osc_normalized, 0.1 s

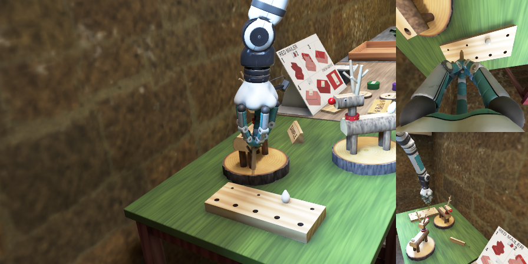R 476 279 177, 9 5 -99, -35 94 2, 1, tips 0 -7 147, 8 -2 148, 5 8 147, -6 7 147, -8 -3 147. Base. Camera 32 999 544, 61 -70 -36, -78 -61 -13

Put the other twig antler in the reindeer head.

[0.016, -0.042, 0.056, 0.029, -0.031, -0.102, 0.58, 0.000, 0.000, 0.000, 0.000, 0.000, 0.000, 0.000, 0.000, 0.000, 0.000, 0.000, 0.000, 0.000, 0.000, 0.000, 0.000, 0.000, 0.000]
